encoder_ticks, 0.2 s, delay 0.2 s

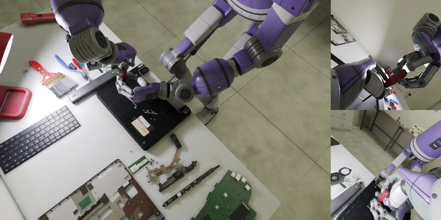R joints 114 23 -103 89 107 -91 -127, 419 -78 154, 3 2 -100, -98 -18 -3, 9, tips 7 35 122, 24 55 123, 12 64 124, -10 43 55. L joints 22 -1 -19 84 128 -30 -51, 425 -80 106, 21 -98 -2, -98 -21 -5, 10, tips 16 -30 124, 21 -54 125, 4 -55 125, -10 -34 100. Torso joints 229. Base. Camera 655 340 788, -35 -30 -89, -76 65 8
3349,2314,874,3055,3267,1012,603,9,7,35,122,24,55,123,12,64,124,-10,43,55,2296,2040,1836,3007,3502,1710,1471,10,16,-30,124,21,-54,125,4,-55,125,-10,-34,100,229,0,0,2048

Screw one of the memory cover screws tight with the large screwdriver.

3326,2383,899,3069,3307,1105,746,0,25,67,106,22,49,120,5,43,113,-10,43,55,2297,2037,1837,3004,3502,1708,1470,10,16,-30,124,21,-55,126,4,-55,125,-9,-37,100,230,0,0,2048
